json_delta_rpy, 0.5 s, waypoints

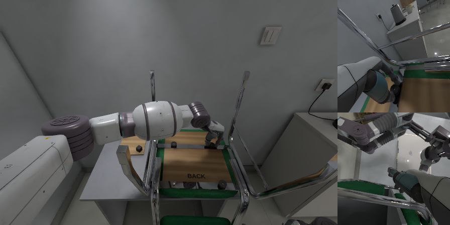R 440 -319 697, 62 69 -37, -61 72 33, 0, tips 83 118 98, 33 101 130, 7 105 137. L 735 -226 838, 0 -1 -100, -55 84 0, 3, tips 6 -41 154, 38 -73 155, 9 -56 87. Base. Head 0 35. Camera 226 0 1400, 81 0 -58, 0 -100 0

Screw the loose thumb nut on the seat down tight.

{"right": {"position": {"x": 0.3, "y": -0.1, "z": -0.3}, "thumb": {"thumb_x": 0.8, "thumb_y": 0.0, "thumb_z": 0.3}, "index": {"index_x": 0.3, "index_y": 0.2, "index_z": 0.4}, "middle": {"middle_x": 0.0, "middle_y": 0.2, "middle_z": 0.1}}, "left": {"position": {"x": 0.9, "y": -0.2, "z": -1.2}, "grip": 0.12, "thumb": {"thumb_x": 5.5, "thumb_y": 8.3, "thumb_z": -0.1}, "index": {"index_x": -4.8, "index_y": -9.1, "index_z": -0.2}, "middle": {"middle_x": 0.0, "middle_y": 0.0, "middle_z": -0.7}}, "base": {"forward": 0.1, "left": -0.1, "turn_left": 0.0}}
